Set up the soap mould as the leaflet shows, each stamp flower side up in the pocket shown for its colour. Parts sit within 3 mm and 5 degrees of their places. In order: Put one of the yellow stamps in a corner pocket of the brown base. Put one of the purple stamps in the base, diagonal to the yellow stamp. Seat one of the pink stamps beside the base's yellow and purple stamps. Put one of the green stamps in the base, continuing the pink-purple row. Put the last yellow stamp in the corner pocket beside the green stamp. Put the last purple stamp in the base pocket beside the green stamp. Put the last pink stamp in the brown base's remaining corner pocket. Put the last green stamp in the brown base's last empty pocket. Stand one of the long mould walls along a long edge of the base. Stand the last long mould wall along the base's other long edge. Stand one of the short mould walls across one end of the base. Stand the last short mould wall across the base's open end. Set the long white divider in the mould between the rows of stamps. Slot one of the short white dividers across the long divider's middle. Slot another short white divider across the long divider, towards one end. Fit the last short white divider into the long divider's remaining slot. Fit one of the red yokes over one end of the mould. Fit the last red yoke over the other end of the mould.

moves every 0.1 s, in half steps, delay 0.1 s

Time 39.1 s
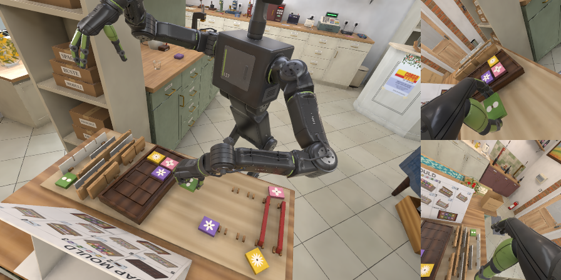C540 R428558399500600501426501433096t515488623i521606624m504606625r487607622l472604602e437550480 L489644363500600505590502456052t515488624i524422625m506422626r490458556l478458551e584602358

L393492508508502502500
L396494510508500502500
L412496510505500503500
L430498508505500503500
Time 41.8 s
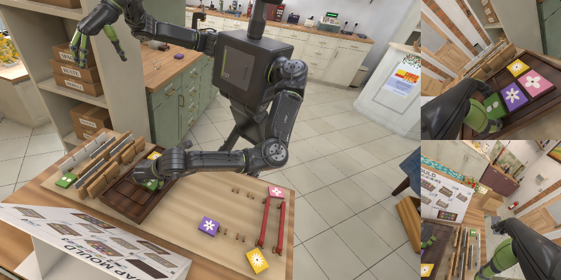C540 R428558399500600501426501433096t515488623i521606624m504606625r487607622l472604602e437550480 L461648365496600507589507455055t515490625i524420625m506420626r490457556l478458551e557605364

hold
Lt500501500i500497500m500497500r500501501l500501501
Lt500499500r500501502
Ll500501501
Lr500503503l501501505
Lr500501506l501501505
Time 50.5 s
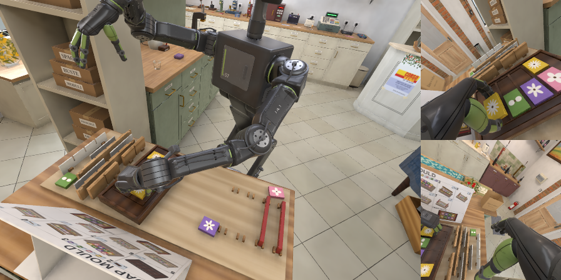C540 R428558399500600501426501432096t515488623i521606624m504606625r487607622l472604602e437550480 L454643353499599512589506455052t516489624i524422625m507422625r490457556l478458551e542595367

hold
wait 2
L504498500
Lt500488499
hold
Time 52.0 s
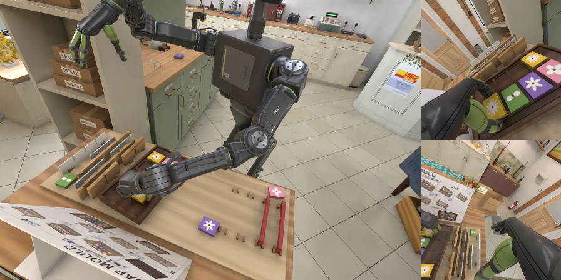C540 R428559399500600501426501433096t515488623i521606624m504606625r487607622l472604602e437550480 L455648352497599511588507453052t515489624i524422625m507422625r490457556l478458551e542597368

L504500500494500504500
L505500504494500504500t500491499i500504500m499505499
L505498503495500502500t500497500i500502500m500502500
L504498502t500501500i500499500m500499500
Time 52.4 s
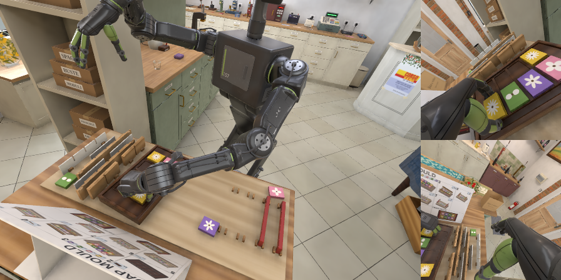C540 R428558399500600501426501433096t515488623i521606624m504606625r487607622l472604602e437550480 L455649352495600506588507453053t516489624i524421625m506422626r490457556l478458551e544599367

Lt500504500i500497500m500497500
Lt500504500i500496500m500496500
hold
Lt499500500i500497500m500496500r500501501l500500501
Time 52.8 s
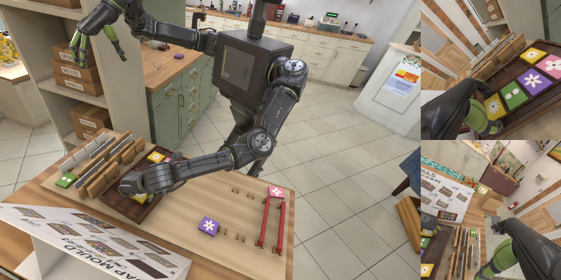C540 R428558399500600501426501433096t515488623i521606624m504606625r487607622l472604602e437550480 L455649352495600506588507453059t516492624i524418625m507418626r490457556l478458551e545599367

hold
Li500499500r500500501
hold
hold
L504484500t501500500
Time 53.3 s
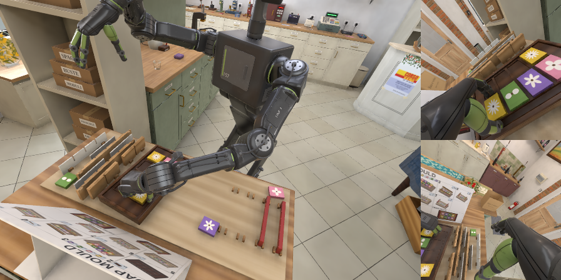C540 R428558399500600501426501433096t515488623i521606624m504606625r487607622l472604602e437550480 L455649352495600506588507453061t515492624i524416625m507415626r490457557l478458552e545599367

L512474497
L540470485498498499500r500501502l500500501
L573476474t500504500i500495500m500495500r500502506l501503503e571502466
L593484466498498499500l500502503
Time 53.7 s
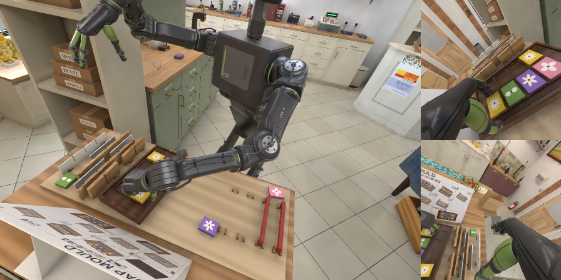C540 R428559399501600501426501433096t515488623i521606624m504606625r487607622l472604602e437550480 L463644348496600505588506453063t516492624i524415625m507414626r490458559l478459553e554599362

L598492464497498497500r500500504l501503504
L598494464497496497500r500500502
L597496466r500500502l501501503
L597500466497498497500
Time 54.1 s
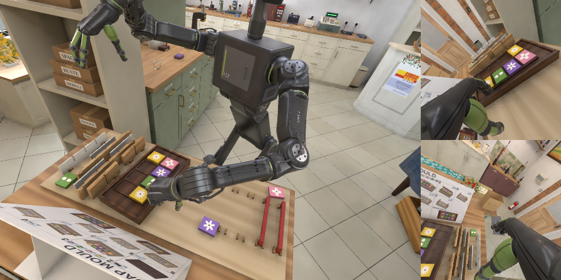C540 R428558399500600501426501433096t515488623i521606624m504606625r487607622l472604602e437550480 L484643340497600503589504455070t515495624i524411625m507410626r490459564l479462557e573600358

L596504465497498497500r500500502
L596508463497498497500r500501501l500499501e573488494
L593512466497498497500r500501501
L577516472
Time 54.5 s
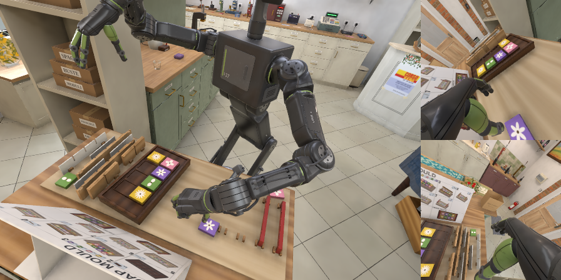C540 R428559399500600501426501433096t515488623i521606624m504606625r487607622l472604602e437550480 L505645332499600501590501457070t515496624i524411625m507410626r490460566l479461559e590598357

L558520480498498499500
L534518489
L514514498
hold
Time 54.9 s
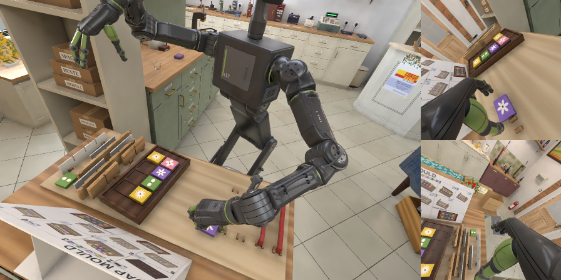C540 R428558399500600501426501433096t515488623i521606624m504606625r487607622l472604602e437550480 L513649329500600500591500458070t515496624i524411625m507410626r490460566l479461559e596598358

hold
hold
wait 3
L498496504
hold
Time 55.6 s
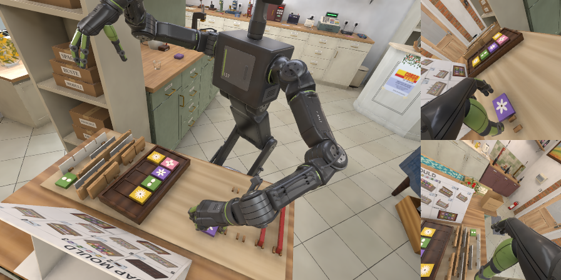C540 R428558399500600501426501433096t515488623i521606624m504606625r487607622l472604602e437550480 L513650329500600500591500458070t515496624i524411625m507410626r490460566l479461559e596598358

hold
hold
L500518504
L498538504
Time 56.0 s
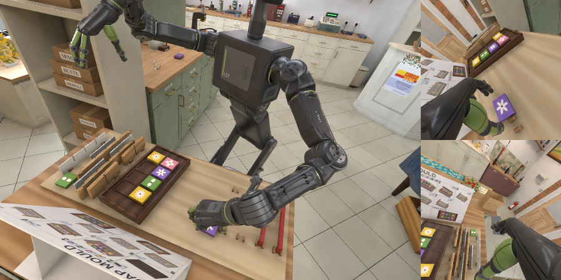C540 R428558399500600501426501433096t515488623i521606624m504606625r487607622l472604602e437550480 L513651329500600500591500457070t515496624i524411625m507410626r490460566l479461559e595599358

L498538504
L501524503
L501510503
hold
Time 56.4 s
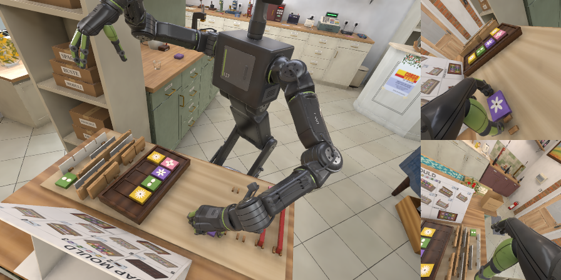C540 R428559398500600501426501433096t515488623i521606624m504606625r487607622l472604602e437550480 L513657329500600500591500458070t515496624i524411625m507410626r490460566l479461559e594601359

hold
Lt500495500i499505500m500505500
hold
Li500505500m500505500
Lt500496500i500505500m500505500
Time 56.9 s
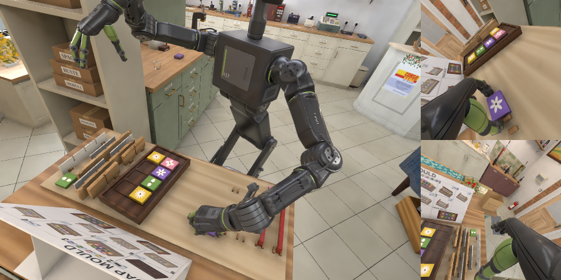C540 R428558399500600501426501433096t515488623i521606624m504606625r487607622l472604602e437550480 L513657329500600500591500458062t515492624i523416625m507415626r490460566l479461559e594601359

Lt500496500i500505500m500505500
Lt499496500i500505500m500505500
L501498503t499496500i500505500m500506500
Lt500501500i500499500m500506500
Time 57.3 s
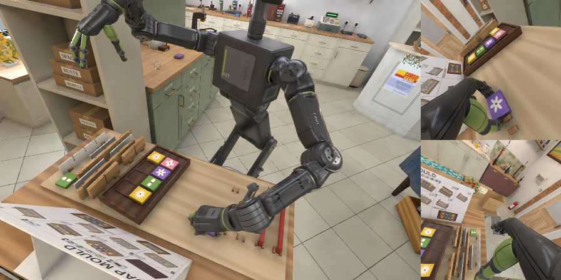C540 R428558399500600501426501433096t515488623i521606624m504606625r487607622l472604602e437550480 L513657329500600500591500458054t515489625i524420626m507420626r490460566l479461559e594601359

Lt501496500i500501500m500502499
Lt501491500i500503500m500502499r500500498l500500498
L501496503t501486498i499506499m499504498r500500497l501500497
L497484505t500488499r500500497
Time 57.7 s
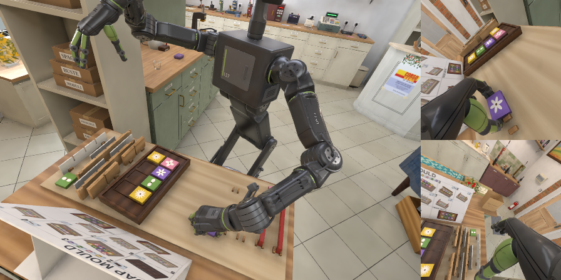C540 R428558399500600501426501433096t515488623i521606624m504606625r487607622l472604602e437550480 L513657329500600500591500458053t515488625i524421626m507421625r490460565l478461558e594601359

L491472509t500487499i499507499m500507499r500500497l501499498
L468460521t500488499r500500497l501499498
L447456535r500500497l500500498
L430460547501502498500r500500497l500500498
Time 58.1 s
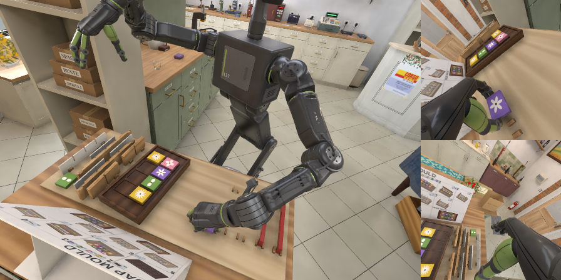C540 R428558399500600501426501433096t515488623i521606624m504606625r487607622l472604602e437550480 L508652332500600500591500458052t515488624i523421625m507421625r490460561l479460555e591600358

L422468550
L417474552r500499497l500499498
L418480553e436498501
L418482553497502501500
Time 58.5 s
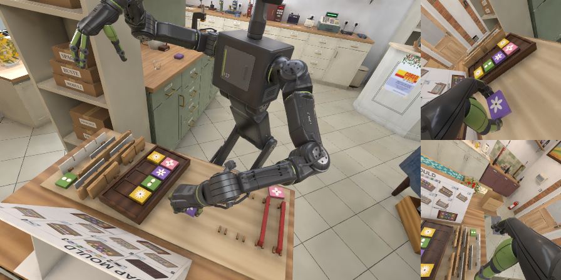C540 R428559399500600501426501433096t515488623i521606624m504606625r487607622l472604602e437550480 L491646342501600500590500457052t515488624i523421625m507421625r490460558l479460553e579600358

L418484553496502498500r499499499l500499499
L418488555494500495500
L418488555490500493500
L417488556486502491500r500499499
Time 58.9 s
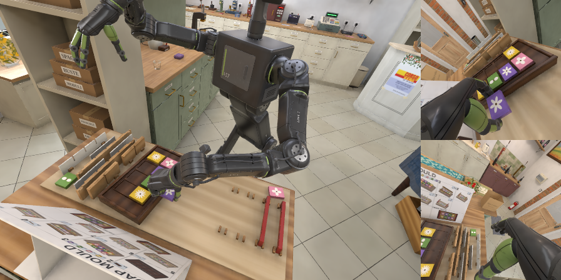C540 R428559399500600501426501433096t515488623i521606624m504606625r487607622l472604602e437550480 L473643352503600497590495456052t515488624i523421625m507421625r490459557l478458551e562599360

L415490555486502491500
L415492555486500491500
L420496554486500491500
L432498548488502492500
